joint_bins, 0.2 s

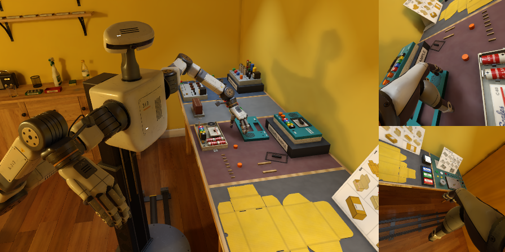R joints -50 71 96 119 93 -98 10, 326 -502 423, 0 0 -100, 100 0 0, 96, tips 15 -12 123, 21 106 124, 4 106 125, -13 107 122, -28 104 102. L joints 92 108 -128 91 -44 33 104, 312 591 55, 1 -1 -100, -92 39 -2, 93, tips 15 7 124, 24 -101 125, 6 -100 125, -10 -41 66, -21 -39 60. Torso joints 750. Base. Camera 731 -831 891, -41 78 -48, 90 44 -5

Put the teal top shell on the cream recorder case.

128 127 127 128 128 129 128 255 128 128 128 128 128 128 128 128 128 128 128 128 128 128 128 138 83 101 77 179 168 59 245 128 128 128 128 128 128 128 128 128 128 128 128 128 128 128 129 128 128 128
